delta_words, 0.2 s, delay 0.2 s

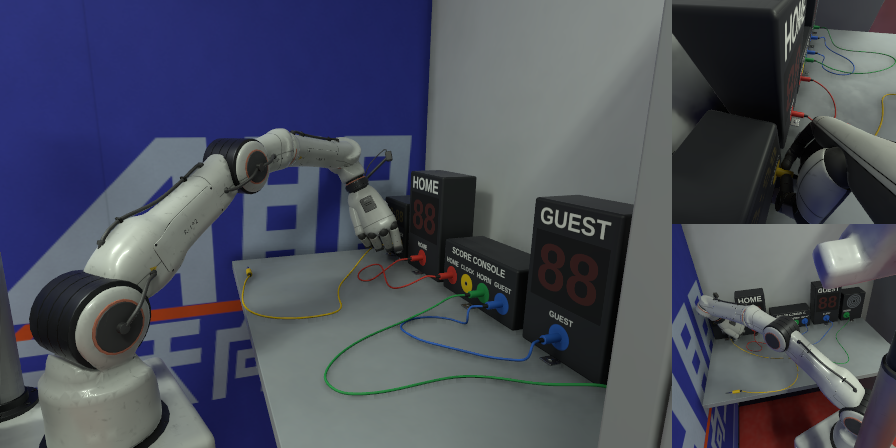R 164 330 1176, 37 82 44, 22 38 -90, 0, tips 19 53 153, 26 80 157, 9 64 89, -14 61 80, -31 59 72. Base. Camera 363, 0 22 98, 100 0 0

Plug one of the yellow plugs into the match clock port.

R left 3 near 2 tipaway 0 open 1t509523487i505475485m500500500r500500500l500500500 B501500499
